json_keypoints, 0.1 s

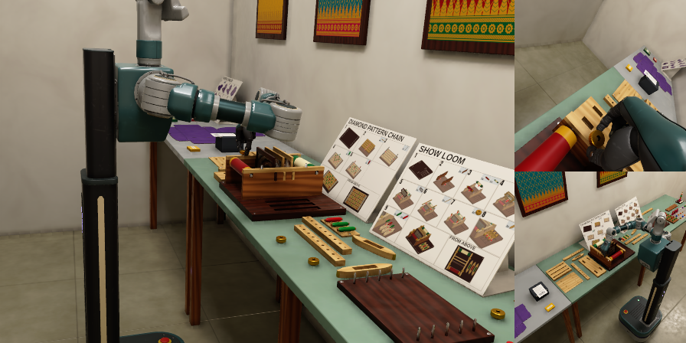R 415 160 943, -1 0 -100, -26 97 0, 15, tips 17 26 125, 15 67 126, 6 44 69, -10 42 62, -22 40 56. Base. Camera -182 -1612 1348, 33 91 -25, 94 -33 5
{"arm": {"points": [415.5, 160.0, 1062.9, 419.3, 142.9, 942.9, 410.4, 176.9, 942.9], "thumb": [16.8, 25.6, 124.7], "index": [14.8, 67.0, 125.9], "middle": [6.4, 44.5, 69.4], "ring": [-9.6, 42.0, 61.5], "little": [-21.8, 40.3, 55.7]}, "base": [0.0, 0.0, 0.000]}

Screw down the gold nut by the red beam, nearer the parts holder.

{"arm": {"points": [415.6, 160.0, 1062.8, 419.8, 141.8, 942.8, 410.3, 177.9, 942.8], "thumb": [7.7, 25.6, 124.8], "index": [22.9, 68.0, 125.9], "middle": [6.3, 44.4, 69.5], "ring": [-9.7, 41.9, 61.2], "little": [-21.5, 40.3, 55.3]}, "base": [0.0, 0.1, 0.000]}
